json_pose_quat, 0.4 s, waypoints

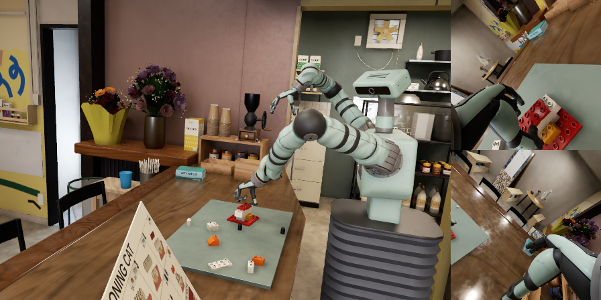R 420 -104 421, 0 0 -100, 100 0 0, 81, tips 13 -10 103, 18 89 104, 3 90 105. L 493 196 74, 4 -1 -100, -96 27 -4, 28, tips 13 -11 91, 13 -67 92, 5 -36 63. Base. Camera 216 1400 526, 29 -94 -19, -95 -31 6
{"right": {"position": [0.420, -0.104, 0.421], "rotation": [0.001, -0.707, -0.707, -0.001], "gripper": 0.081, "thumb": [0.013, -0.010, 0.103], "index": [0.018, 0.089, 0.104], "middle": [0.003, 0.090, 0.105]}, "left": {"position": [0.493, 0.196, 0.074], "rotation": [0.012, -0.605, 0.796, -0.013], "gripper": 0.028, "thumb": [0.013, -0.011, 0.091], "index": [0.013, -0.067, 0.092], "middle": [0.005, -0.036, 0.063]}, "base": [0.000, 0.000, 0.000]}

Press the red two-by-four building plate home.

{"left": {"position": [0.494, 0.195, 0.061], "rotation": [0.011, -0.604, 0.797, -0.015], "thumb": [0.013, -0.012, 0.091], "index": [0.013, -0.067, 0.091]}}
